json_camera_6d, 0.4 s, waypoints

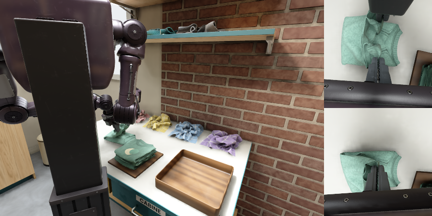R -220 100 1065, -7 95 32, 89 20 -41, 2. L -266 128 982, 12 75 65, 89 21 -40, 2. Base. Camera 530, 1 -95 -32
{"right": {"position": [-0.220, 0.100, 1.065], "rotation": [0.447, -0.259, 0.856, 0.892, 0.199, -0.406], "gripper": 0.002}, "left": {"position": [-0.266, 0.128, 0.982], "rotation": [0.437, -0.623, 0.649, 0.892, 0.206, -0.403], "gripper": 0.002}, "base": [0.000, 0.000, 0.000]}

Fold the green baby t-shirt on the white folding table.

{"right": {"position": [-0.207, 0.147, 1.074], "rotation": [0.446, -0.225, 0.866, 0.890, 0.218, -0.401], "gripper": 0.000}, "left": {"position": [-0.252, 0.175, 0.991], "rotation": [0.444, -0.609, 0.657, 0.890, 0.220, -0.398], "gripper": 0.000}, "base": [0.000, 0.000, 0.000]}
